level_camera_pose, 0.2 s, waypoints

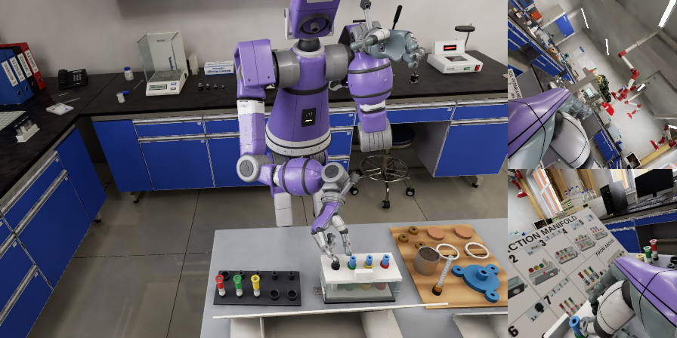R 180 683 565, 36 58 -73, -89 -1 -45, 13, tips 15 27 124, 16 67 126, 6 43 73, -10 40 66. L 250 202 688, -58 -7 -81, -81 4 58, 96, tips 15 12 123, 21 -106 124, 4 -106 125, -13 -107 122. Base. Camera 1670, -4 58 82, 100 7 0
R545671391536558427411499455013t500500500i500500500m500500500r500500500 L563551422442493419419504558096t500500500i500500500m500500500r500500500 B500500500

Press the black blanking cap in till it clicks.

R544673392536559428411500455012i499499499m500500501
